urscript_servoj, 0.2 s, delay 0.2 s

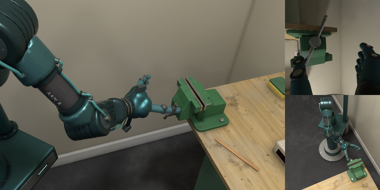R joints -23 29 131 -52 -30 -141, 446 440 986, 32 88 -34, -94 35 1, 126, tips 0 -83 141, 35 74 147, 12 74 147, -12 74 147, -35 74 147. Camera 669 -165 1619, -31 65 -70, 89 45 2
servoj([-0.4076, 0.5111, 2.2863, -0.9036, -0.5164, -2.4618])
rq_move(0)
set_thumb([0.000, -0.083, 0.141])
set_index([0.035, 0.074, 0.147])
set_middle([0.012, 0.074, 0.147])
set_ring([-0.012, 0.074, 0.147])
set_little([-0.035, 0.074, 0.147])

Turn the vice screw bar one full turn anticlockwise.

servoj([-0.5804, 0.4864, 2.3155, -0.7762, -0.6396, -2.3480])
rq_move(2)
set_thumb([0.000, -0.076, 0.144])
